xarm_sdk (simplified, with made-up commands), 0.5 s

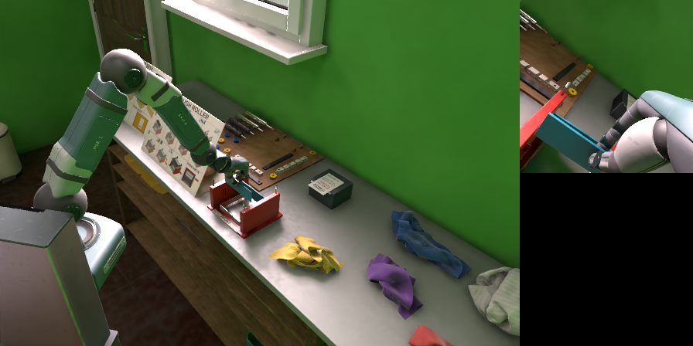R 501 -318 1014, 15 -2 -99, 72 -69 13, 0, tips 15 38 124, 17 52 126, 7 45 64. Base. Camera -600 -589 1890, 79 14 -59, 19 -98 2
arm.set_servo_cartesian([501.2, -318.4, 1014.2, 172.6, -5.1, 46.9])
arm.set_gripper_position(0)
arm.move_thumb(15.3, 38.2, 124.5)
arm.move_index(16.5, 52.0, 125.6)
arm.move_middle(6.5, 45.0, 64.3)
base.move(0.0, 0.0, 0.0)

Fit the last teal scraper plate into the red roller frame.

arm.set_servo_cartesian([500.9, -318.3, 1005.4, 173.3, -1.4, 50.7])
arm.move_thumb(16.0, 43.6, 122.2)
arm.move_index(17.4, 47.1, 123.6)
arm.move_middle(6.5, 45.1, 64.2)
base.move(-0.2, 0.0, 0.0)
